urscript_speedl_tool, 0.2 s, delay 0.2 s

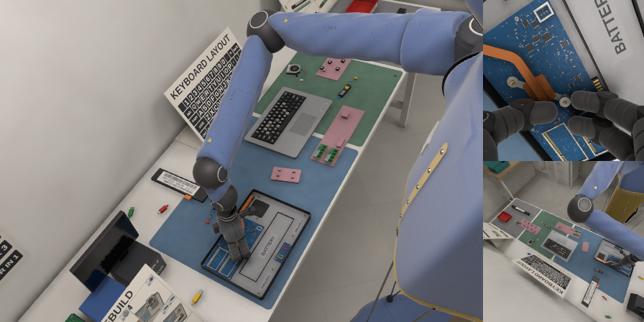R -199 1217 661, -5 100 -4, 42 -2 -91, 12, tips 0 -18 158, 15 17 161, -15 16 160. Base. Camera 1239, -11 77 63, 99 14 0

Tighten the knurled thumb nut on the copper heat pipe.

speedl(in_tool([0.000, 0.000, 0.000, 0.00, 0.00, 0.00]), a=5)
rq_move(254)
set_thumb([0.000, 0.008, 0.001])
set_index([0.000, 0.010, 0.004])
set_middle([0.000, -0.008, 0.000])
set_base([0.000, 0.000, 0.00])
